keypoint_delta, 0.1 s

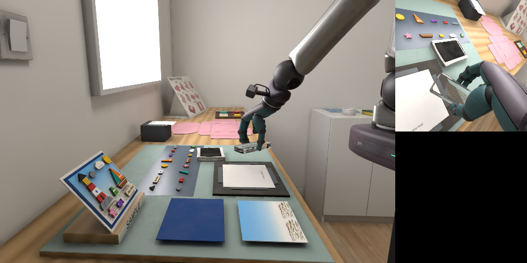R 163 222 809, 0 100 -1, -51 1 86, 39, tips 15 19 124, 24 73 125, 6 73 125, -10 43 56, -22 42 51. Base. Camera 1123, 0 22 98, 100 2 0

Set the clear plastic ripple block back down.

R498505572483500510517500493t502520495i499490498m500491497r500499500l500500500 B500500500
